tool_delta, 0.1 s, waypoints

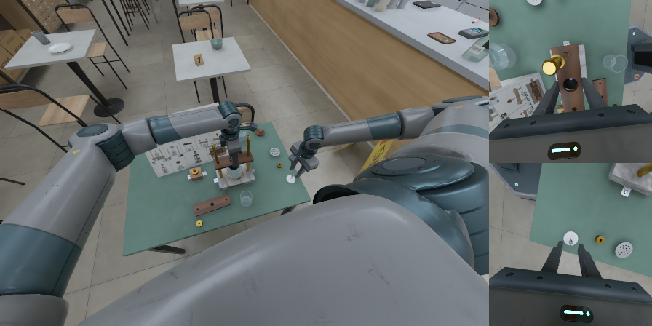R 252 715 383, 0 100 0, -44 0 90, 38. L -51 631 406, 0 100 0, 28 0 -96, 57. Base. Camera 804, 0 86 52, 100 0 0

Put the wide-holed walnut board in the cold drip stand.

R500500500500500500500 L500501508500500500484 B500500500
